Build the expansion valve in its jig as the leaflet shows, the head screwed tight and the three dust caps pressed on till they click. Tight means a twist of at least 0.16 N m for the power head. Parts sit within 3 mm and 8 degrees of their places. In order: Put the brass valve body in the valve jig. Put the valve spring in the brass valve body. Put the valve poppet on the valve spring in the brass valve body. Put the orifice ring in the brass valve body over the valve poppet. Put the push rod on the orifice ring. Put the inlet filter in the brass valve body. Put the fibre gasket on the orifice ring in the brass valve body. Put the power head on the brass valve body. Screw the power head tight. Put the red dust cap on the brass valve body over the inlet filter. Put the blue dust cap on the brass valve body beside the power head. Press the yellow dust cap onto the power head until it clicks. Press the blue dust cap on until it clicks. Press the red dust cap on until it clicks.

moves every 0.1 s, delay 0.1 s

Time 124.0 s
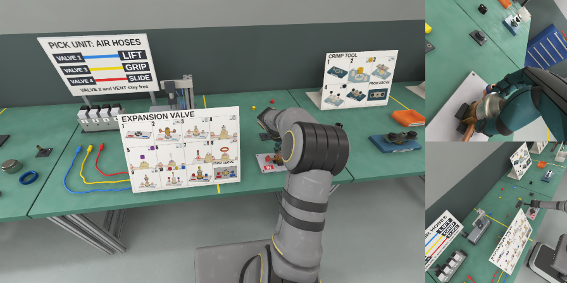C546 R576646377500600500597500524044t513511605i518567605m504568606e547557299

R497500498499427500500
R498500498500434500500
R499500499501441500500
R501499500501446500500
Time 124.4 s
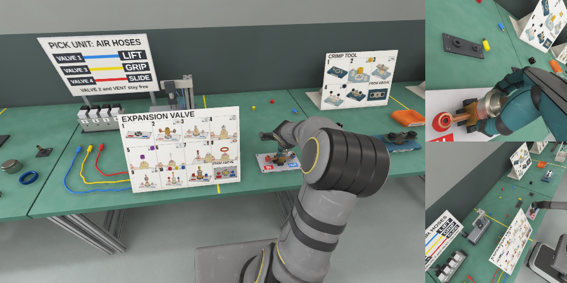C546 R575647376499600498553502585043t512511605i518567605m504568606e553554290

R501499501501445500500e573520475
R501497502502442501500
R501494502502437502500
R502492502503432502500
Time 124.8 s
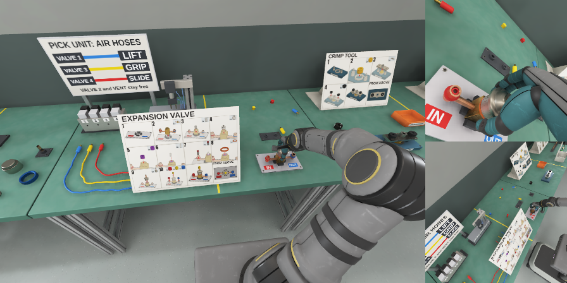C546 R574648376502600497497503600043t512511605i518567605m504568606e576562284

R504491501503427502500
R505494500502425503500
R504497498501423503500
R503500498500423502500
